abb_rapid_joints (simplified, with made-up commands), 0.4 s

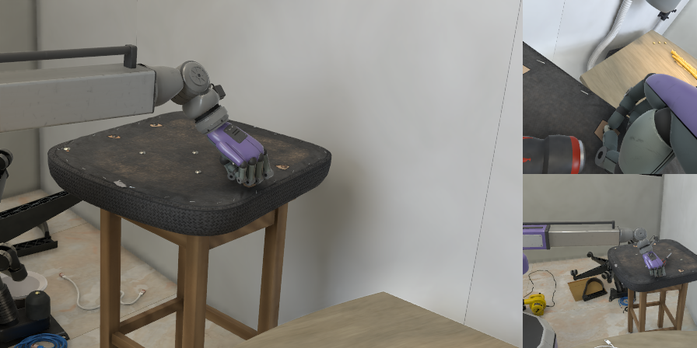R joints -61 87 313 -34 -67 83, 553 729 198, 4 19 -98, 99 -17 0, 0, tips 17 38 103, 19 57 103, 7 34 80, -8 30 72, -17 31 64. Torso joints 431. Camera 964 -712 783, -24 90 -35, 96 28 7
MoveAbsJ [-61.1,87.2,313.2,-34.3,-67.4,82.6], v10, fine, tool0;
g_MoveTo 0.0;
Set_thumb [17.1,38.0,102.9];
Set_index [19.2,57.0,102.7];
Set_middle [6.8,33.9,79.9];
Set_ring [-8.1,29.8,71.6];
Set_little [-17.3,31.1,64.1];
Set_torso [430.9];

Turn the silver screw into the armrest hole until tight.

MoveAbsJ [-59.6,87.6,302.3,-29.2,-61.6,65.4], v150, fine, tool0;
Set_thumb [17.1,35.7,103.3];
Set_index [19.2,59.3,103.0];
Set_middle [6.8,34.2,80.3];
Set_ring [-8.2,29.8,72.4];
Set_little [-17.3,31.1,64.9];
